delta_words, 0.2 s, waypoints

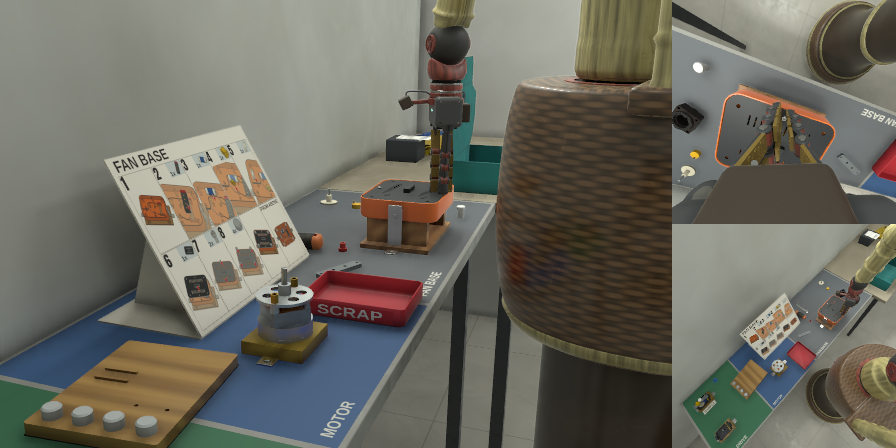R 217 296 1357, 0 100 0, 3 0 -100, 7. Base. Camera 414, 0 27 96, 100 0 0

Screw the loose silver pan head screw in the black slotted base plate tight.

R down 2 near 2 cw 22 close 7 B500500500
